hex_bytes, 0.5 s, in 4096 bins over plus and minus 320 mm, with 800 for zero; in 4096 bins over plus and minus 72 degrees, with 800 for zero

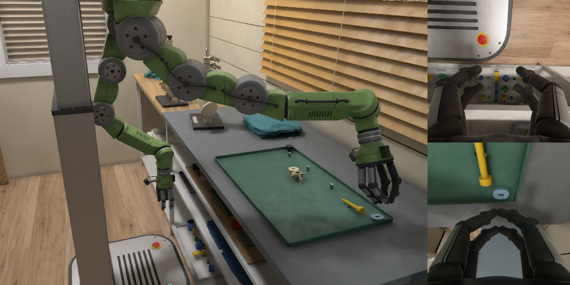R 453 494 814, 18 85 -49, 94 0 34, 0, tips 18 -8 146, 18 5 146, -18 7 146, -18 -6 146. L -207 889 1403, 0 100 0, -35 0 94, 59, tips 18 38 146, 18 -38 147, -18 -38 147, -18 38 147. Base. Camera 1320, 1 39 92, 100 -2 0

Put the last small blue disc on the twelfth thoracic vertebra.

81C7FD83B7F97F27F4FF3800800800800800800800800800800800800800800800800800800872800800800800800800800800800800800800800800800
